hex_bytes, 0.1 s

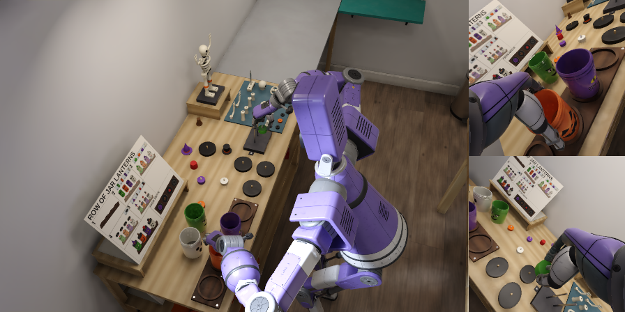R 48 1248 1186, 0 100 0, -100 0 2, 19, tips 16 23 124, 16 68 125, 6 45 63, -10 43 56. L -134 1438 730, 1 100 -1, 65 -1 -76, 96, tips 15 10 124, 21 -102 125, 4 -103 126, -12 -103 122. Base. Camera 1552, -4 77 64, 100 6 0

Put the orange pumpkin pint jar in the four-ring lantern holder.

800800800800800800F5C8008008008008008008008008008008008008028007CB800800800000800800800800800800800800800800800800800800800
